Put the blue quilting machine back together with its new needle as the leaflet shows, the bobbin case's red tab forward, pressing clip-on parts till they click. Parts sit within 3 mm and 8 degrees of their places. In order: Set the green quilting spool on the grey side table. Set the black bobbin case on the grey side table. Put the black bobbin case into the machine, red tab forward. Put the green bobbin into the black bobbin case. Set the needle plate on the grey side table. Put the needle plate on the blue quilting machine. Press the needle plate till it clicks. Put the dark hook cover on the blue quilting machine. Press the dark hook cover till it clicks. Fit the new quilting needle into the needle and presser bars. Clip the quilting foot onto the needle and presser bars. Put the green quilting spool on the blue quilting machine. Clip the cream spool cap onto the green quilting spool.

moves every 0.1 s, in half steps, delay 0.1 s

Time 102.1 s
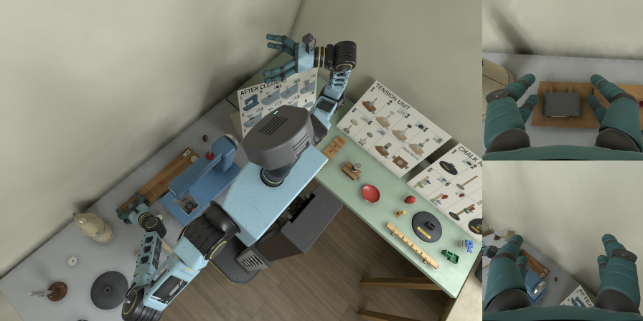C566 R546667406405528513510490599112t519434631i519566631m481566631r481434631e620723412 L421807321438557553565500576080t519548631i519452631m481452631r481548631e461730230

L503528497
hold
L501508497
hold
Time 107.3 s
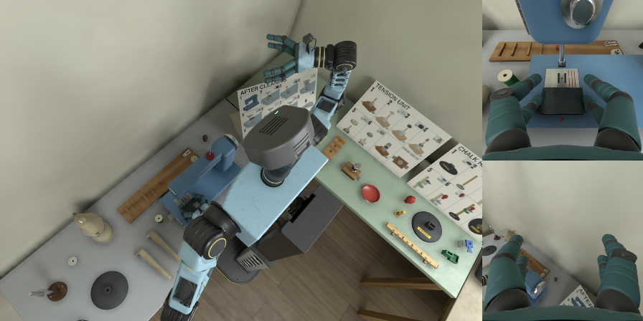C566 R546667406405528513510490599112t519434631i519566631m481566631r481434631e620723412 L484800322441557557570500572061t519539631i519461631m481460631r481540631e485743226

Lm500522497r500478497
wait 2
Lm500523497r500477497
hold
L499504498500498500500m500524496r500477496
L497510499r500476496
hold
Lm500525496
L499502498r500475496
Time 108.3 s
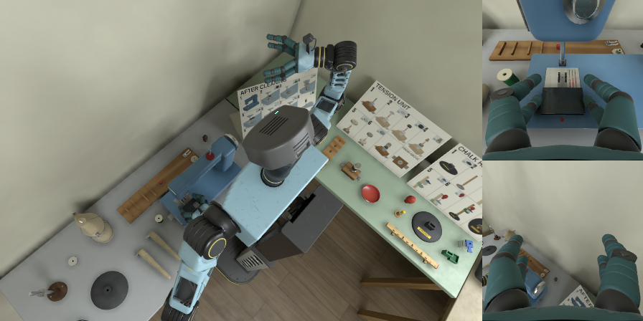C566 R546667406405528513510490599112t519434631i519566631m481566631r481434631e620723412 L483801322440557556569500572061t519539631i519461631m481460631r481540631e485743226

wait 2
L501500497499500498500t500508500i500492500m500517499r500483499
L503498497m500516499r500484499
Lm500515499r500485499
Lm500514499r500486499
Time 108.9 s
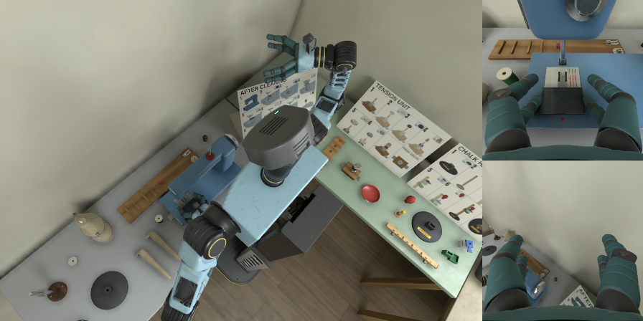C566 R546667406405528513510490599112t519434631i519566631m481566631r481434631e620723412 L484801322441558556569500572075t519546631i519455632m481459631r481540631e485743226

L499500498m500513500r500487500
Lm500512500r500489500
Lm500511500r500490500
Lm500510500r500491500
Lm500509500r500492500
Lm500507500
Lm500506500r500493500
Lm500505500r500494500
Lm500504500r500495500
Lm500503499r500496500
L499498498m500502499r500498500
Lm500502499
L499496498m500501500r500500499
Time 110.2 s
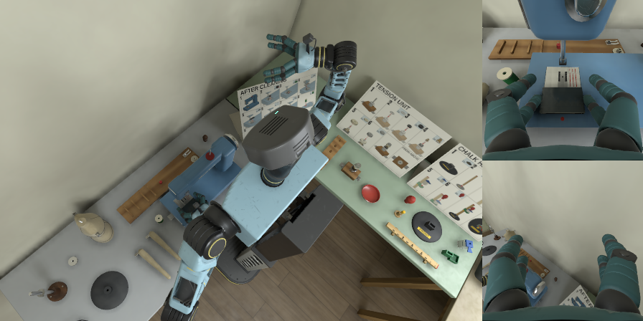C566 R546667406405528513510490599112t519434631i519566631m481566631r481434631e620723412 L484801322441558556569500572076t519546631i519454631m481458631r481541632e485743226

Lm500500499
Lm500499500r500501500
Lm500499500r500502500
Lm500498501
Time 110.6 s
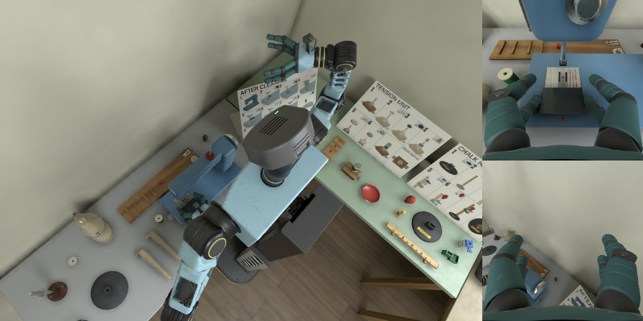C566 R546667406405528513510490599112t519434631i519566631m481566631r481434631e620723412 L483800322441558556569500572076t519546631i519454631m481457631r481543631e485743226

Lm500497501r500503500
Lm500497500r500503500
L503492497
L506482493
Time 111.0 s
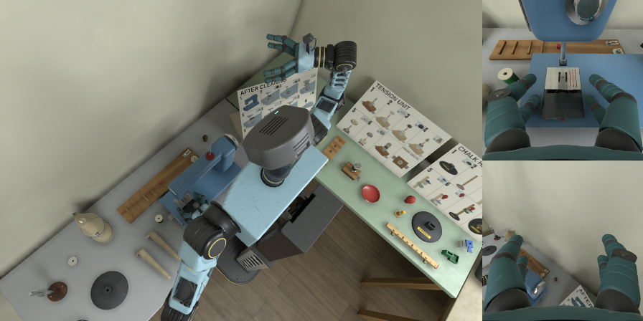C566 R546667406405528513510490599112t519434631i519566631m481566631r481434631e620723412 L484800322441558556569500572076t519546631i519454631m481454631r481546631e485743226

L506480493
hold
hold
hold
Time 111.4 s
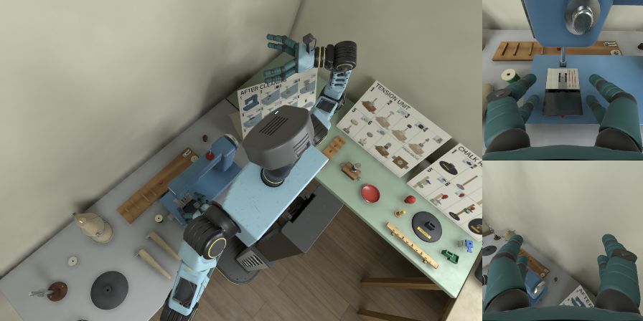C566 R546667406405528513510490599112t519434631i519566631m481566631r481434631e620723412 L484798321441558556569500572076t519546631i519454631m481454631r481546631e485742225

hold
L501500497511500511500t500492500i500507500m500508500r500492500
L505502496518500518500t500489500i500511500m500512500r500488500
L505502496518500518500t500489500m500512500
Lt500488500i500511500m500512500r500488500
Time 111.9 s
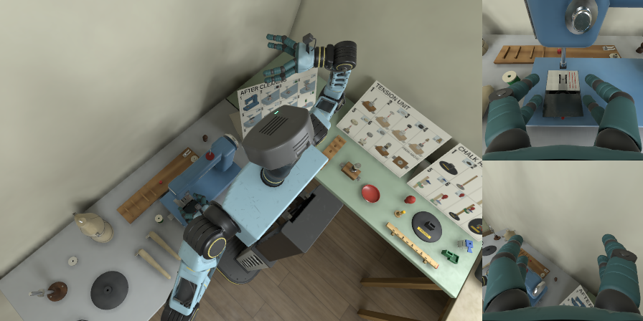C566 R546667406405528513510490599112t519434631i519566631m481566631r481434631e620723412 L484798321438551559569500573062t519538631i519460632m481461631r481539631e486742225

L503500497t500488500i500512500m500512500r500488500
Lt500493500i500512500m500510500r500489500
Lt500494500i500506500m500505500r500495500
Lt500498499i500502499r500498499
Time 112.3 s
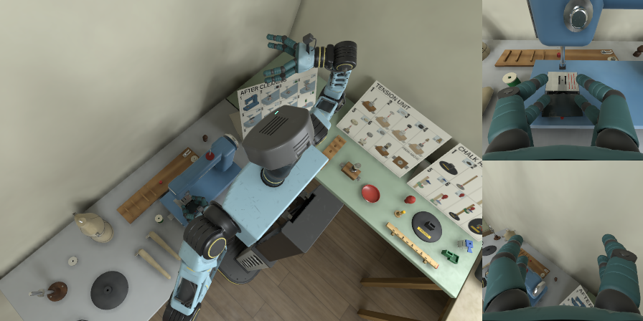C566 R546667406405528513510490599112t519434631i519566631m481566631r481434631e620723412 L485798321436547561569500572038t519527631i519473632m481473631r481526631e487742225

Lt500492498i500510497m500510497r500490497
Lt500499500i500502500m500502500r500498500
Li500501500
Lr500503501
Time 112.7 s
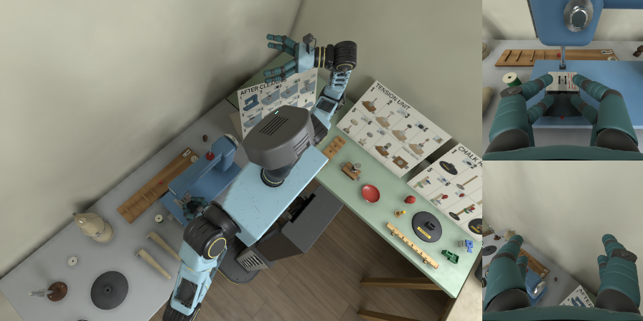C566 R546667406405528513510490599112t519434631i519566631m481566631r481434631e620723412 L485798321436547561569500573029t519523631i519477631m481478631r481522631e487742225

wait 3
L501508497
L503516497
L503520497
L501518497
